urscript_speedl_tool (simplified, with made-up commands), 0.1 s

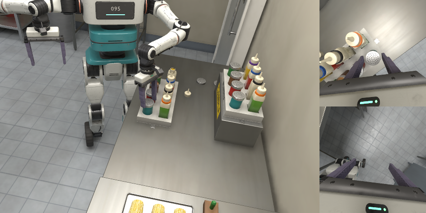R -450 723 1081, 0 100 0, -97 0 -26, 128. L 37 831 979, 11 99 -8, -64 1 -77, 69. Base. Camera 1780, 7 66 75, 99 -11 0

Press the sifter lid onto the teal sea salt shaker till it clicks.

right: speedl(in_tool([0.000, 0.000, 0.000, 0.00, 0.00, 0.00]), a=5)
right: rq_move(0)
left: speedl(in_tool([0.033, -0.002, -0.050, 0.00, 0.00, 0.00]), a=5)
left: rq_move(192)
set_base([0.000, 0.000, 0.00])
